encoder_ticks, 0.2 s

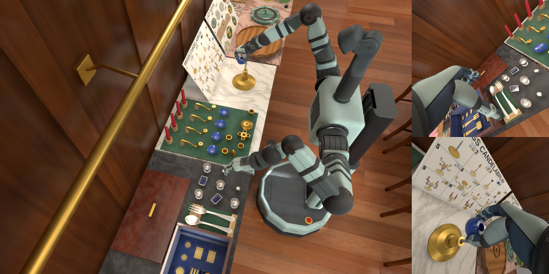R joints 154 17 -5 111 30 -4 3, 502 -400 236, -7 -11 -99, 83 -56 0, 39, tips 13 13 105, 20 65 106, 5 65 105, -8 36 47. L joints 170 70 47 115 83 -11 -50, 423 370 355, 0 0 -100, -100 -1 0, 81, tips 13 10 103, 18 -89 104, 3 -89 105, -11 -90 102. Torso joints 718. Base. Camera 437 887 1344, 12 -55 -83, -98 -19 -2
3802,2246,1994,3307,2390,2005,2081,39,13,13,105,20,65,106,5,65,105,-8,36,47,3985,2849,2586,3352,2997,1921,1478,81,13,10,103,18,-89,104,3,-89,105,-11,-90,102,718,0,0,2048

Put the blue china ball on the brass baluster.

3761,2217,1976,3237,2514,1895,2266,24,14,31,102,19,56,104,5,56,103,-8,35,47,3984,2849,2586,3352,2996,1921,1478,81,13,10,103,18,-89,104,3,-89,105,-11,-90,102,718,0,0,2048
